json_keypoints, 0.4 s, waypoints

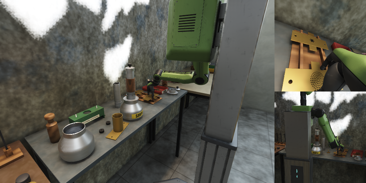R 422 -360 41, 0 0 -100, 80 -60 0, 41, tips 14 9 125, 15 85 126, 6 44 74, -10 40 66. Base. Camera -110 622 480, 53 -78 -34, -83 -56 -2
{"arm": {"points": [422.1, -359.8, 160.5, 397.5, -341.4, 40.6, 446.5, -377.7, 40.5], "thumb": [14.3, 8.6, 124.7], "index": [14.6, 85.4, 125.6], "middle": [6.3, 43.8, 74.0], "ring": [-10.1, 40.3, 65.7]}, "base": [0.0, 0.0, 0.000]}

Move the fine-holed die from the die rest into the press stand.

{"arm": {"points": [421.6, -360.7, 158.2, 405.0, -348.1, 38.3, 437.7, -372.3, 38.1], "thumb": [15.8, 23.4, 123.6], "index": [16.3, 70.5, 124.5], "middle": [6.3, 43.8, 69.5], "ring": [-10.1, 40.3, 61.9]}}
